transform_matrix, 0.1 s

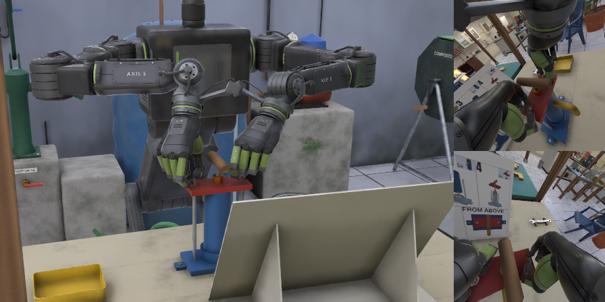R 528 -168 184, 3 20 -98, 70 -70 -13, 6, tips 17 31 106, 18 62 108, 7 43 74, -10 40 65, -21 39 58. L 534 -67 184, -2 -20 -98, -67 73 -13, 7, tips 17 -31 106, 18 -63 108, 6 -44 74, -10 -40 66, -21 -39 59. Base. Camera 1591 -519 612, -89 35 -30, 36 93 1
right matrix: 0.712 0.702 0.027 0.528 0.684 -0.701 0.205 -0.168 0.162 -0.127 -0.978 0.184; gripper: 0.006; thumb: 0.017 0.031 0.106; index: 0.018 0.062 0.108; middle: 0.007 0.043 0.074; ring: -0.010 0.040 0.065; little: -0.021 0.039 0.058
left matrix: -0.738 -0.674 -0.019 0.534 -0.658 0.726 -0.200 -0.067 0.149 -0.135 -0.980 0.184; gripper: 0.007; thumb: 0.017 -0.031 0.106; index: 0.018 -0.063 0.108; middle: 0.006 -0.044 0.074; ring: -0.010 -0.040 0.066; little: -0.021 -0.039 0.059
base: 0.000 0.000 0.000

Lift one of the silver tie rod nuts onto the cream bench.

right matrix: 0.905 0.425 0.018 0.526 0.414 -0.890 0.191 -0.167 0.097 -0.165 -0.981 0.185; gripper: 0.002; thumb: 0.017 0.032 0.106; index: 0.018 0.058 0.108; middle: 0.007 0.044 0.073; ring: -0.010 0.040 0.066; little: -0.021 0.039 0.059
left matrix: -0.776 -0.631 -0.016 0.533 -0.614 0.760 -0.211 -0.068 0.146 -0.154 -0.977 0.185; gripper: 0.003; thumb: 0.017 -0.034 0.106; index: 0.018 -0.058 0.108; little: -0.021 -0.039 0.060
